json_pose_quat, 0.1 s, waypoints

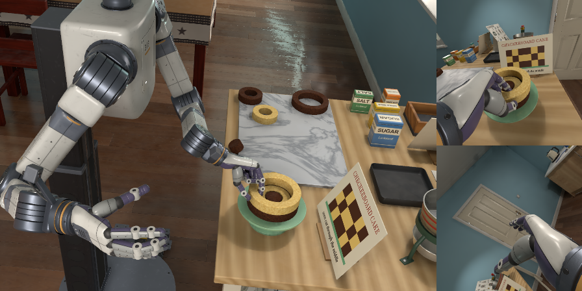R 255 -560 1276, 89 42 17, 43 -90 2, 96, tips 15 -12 123, 21 106 124, 4 106 125, -13 107 122, -28 104 102. L 456 -130 962, 40 -36 -84, -87 -44 -23, 11, tips 16 -29 124, 16 -65 126, 7 -45 62, -10 -42 56, -22 -42 51. Base. Camera 383 -1148 1874, -3 80 -60, 99 10 8
{"right": {"position": [0.255, -0.560, 1.276], "rotation": [0.162, -0.625, -0.148, -0.749], "gripper": 0.096, "thumb": [0.015, -0.012, 0.123], "index": [0.021, 0.106, 0.124], "middle": [0.004, 0.106, 0.125], "ring": [-0.013, 0.107, 0.122], "little": [-0.028, 0.104, 0.102]}, "left": {"position": [0.456, -0.130, 0.962], "rotation": [0.040, 0.803, -0.526, 0.277], "gripper": 0.011, "thumb": [0.016, -0.029, 0.124], "index": [0.016, -0.065, 0.126], "middle": [0.007, -0.045, 0.062], "ring": [-0.010, -0.042, 0.056], "little": [-0.022, -0.042, 0.051]}, "base": [0.000, 0.000, 0.000]}

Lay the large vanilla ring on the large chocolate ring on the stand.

{"left": {"position": [0.456, -0.130, 0.968], "rotation": [0.046, 0.803, -0.524, 0.280], "gripper": 0.016, "thumb": [0.016, -0.025, 0.124], "index": [0.017, -0.069, 0.126], "little": [-0.021, -0.041, 0.051]}, "base": [0.000, 0.000, 0.001]}
